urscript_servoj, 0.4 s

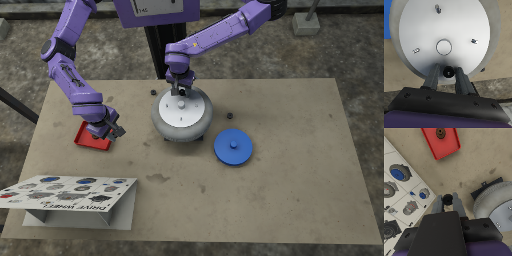R joints 72 29 124 72 -62 -137 -152, 608 -198 198, 0 1 -100, -86 51 0, 24. L joints 105 30 73 108 -53 -92 -104, 441 58 165, 0 0 -100, -44 -90 0, 40. Torso joints 730. Base. Camera 967 68 957, -42 1 -91, 10 99 -3
servoj([1.2543, 0.4981, 2.1573, 1.2622, -1.0823, -2.3851, -2.6595]) # right
rq_move(190) # right
servoj([1.8260, 0.5262, 1.2727, 1.8886, -0.9325, -1.6061, -1.8085]) # left
rq_move(147) # left
set_torso([0.730])
set_base([0.000, 0.000, 0.0000])

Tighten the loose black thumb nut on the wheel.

servoj([1.2576, 0.4859, 2.1479, 1.2672, -1.0794, -2.3843, -2.6494]) # right
rq_move(218) # right
servoj([1.8459, 0.5290, 1.2771, 1.8926, -0.9067, -1.6172, -1.8056]) # left
set_base([0.000, 0.000, 0.0002])
